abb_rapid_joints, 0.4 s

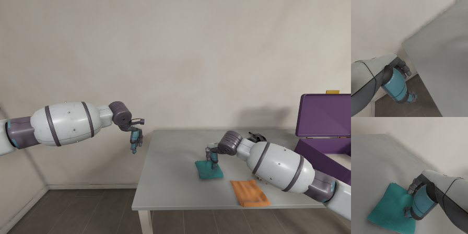R joints 86 48 -62 101 42 -69 48, 816 -214 840, 0 1 -100, 100 5 0, 45, tips 21 25 153, 30 91 155, 5 91 155. L joints 120 48 -94 95 69 -68 50, 827 221 943, -17 0 -99, -99 3 17, 56, tips 21 -20 153, 30 -96 154, 6 -97 154. Torso joints 407. Base. Head 0 24. Camera 239 0 1392, 91 0 -41, 0 -100 0
T_ROB_R: MoveAbsJ [86.3,47.5,-62.5,101.2,42.3,-69.2,48.3], vmax, fine, tool0;
T_ROB_R: g_MoveTo 45.3;
T_ROB_R: Set_thumb [20.8,25.1,152.8];
T_ROB_R: Set_index [30.1,90.9,154.6];
T_ROB_R: Set_middle [5.3,90.9,154.6];
T_ROB_L: MoveAbsJ [120.1,48.0,-93.8,95.2,69.3,-68.0,50.3], vmax, fine, tool0;
T_ROB_L: g_MoveTo 55.9;
T_ROB_L: Set_thumb [21.1,-20.0,153.0];
T_ROB_L: Set_index [29.9,-96.0,154.4];
T_ROB_L: Set_middle [5.6,-96.6,154.5];
Set_torso [406.7];
Set_base [0.0,0.0,0.0];
Set_head [0.0,24.1];

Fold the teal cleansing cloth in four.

T_ROB_R: MoveAbsJ [85.5,47.4,-62.6,100.8,41.6,-68.5,48.4], vmax, fine, tool0;
T_ROB_R: g_MoveTo 45.1;
T_ROB_R: Set_thumb [20.9,25.0,152.8];
T_ROB_L: Set_thumb [21.3,-19.7,153.0];
T_ROB_L: Set_index [29.9,-95.8,154.4];
T_ROB_L: Set_middle [5.5,-96.6,154.3];
Set_base [0.0,-0.1,0.0];
